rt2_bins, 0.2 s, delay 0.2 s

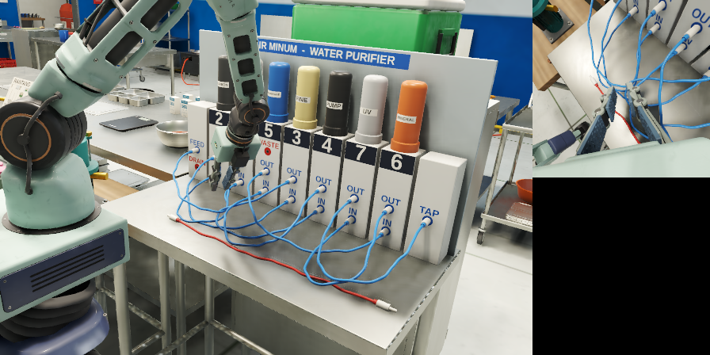R 483 38 133, 24 51 -83, 89 -46 -3, 22. Base. Camera -316 -682 563, 76 55 -36, 60 -80 5

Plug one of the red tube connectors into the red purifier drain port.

0 116 154 115 131 125 155 214 128 128 128
